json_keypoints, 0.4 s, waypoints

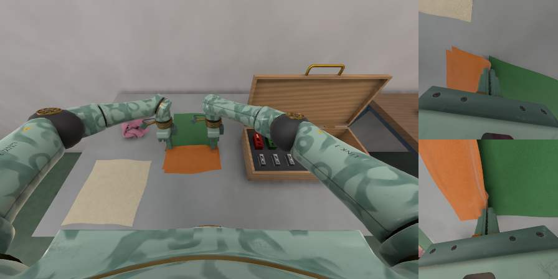R 489 -17 31, -26 -1 -97, 97 1 -26, 2. L 486 188 29, -26 0 -97, 97 0 -26, 2. Base. Head 0 54. Camera 123 0 593, 58 0 -81, 0 -100 0
{"right": {"points": [519.3, -16.5, 147.0, 477.9, -17.2, 33.9, 499.2, -16.9, 28.2]}, "left": {"points": [517.0, 188.2, 144.6, 496.8, 187.8, 25.8, 475.5, 187.8, 31.5]}, "base": [0.0, 0.0, 0.000], "head": [0.001, 0.950]}

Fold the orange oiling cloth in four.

{"right": {"points": [520.2, -16.3, 144.3, 480.1, -17.4, 30.8, 499.4, -17.1, 25.7]}, "left": {"points": [518.3, 187.8, 141.7, 497.1, 187.6, 23.2, 477.8, 187.7, 28.3]}, "base": [0.1, 0.5, 0.000], "head": [0.000, 0.950]}
